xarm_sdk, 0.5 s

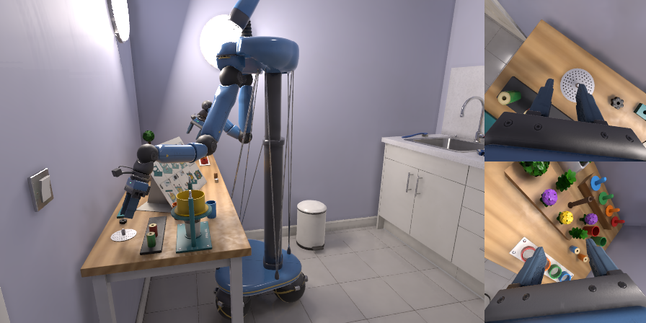R 439 -215 216, 50 0 -87, 85 -21 49, 70. L 368 774 97, 26 38 -89, 72 -69 -9, 40. Base. Camera -191 1641 526, 15 -96 -25, -99 -15 -2
right.set_servo_cartesian([439.0, -215.5, 216.1, 150.6, -5.9, 79.7])
right.set_gripper_position(633)
left.set_servo_cartesian([367.9, 773.6, 97.5, -174.3, -27.1, 43.6])
left.set_gripper_position(365)
base.move(0.0, 0.0, 0.0)

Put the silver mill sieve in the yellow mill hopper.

right.set_servo_cartesian([438.9, -215.4, 216.0, 150.6, -5.9, 79.7])
left.set_servo_cartesian([402.3, 766.5, 73.3, -179.7, -26.1, 44.2])
base.move(-0.1, 0.2, 0.0)
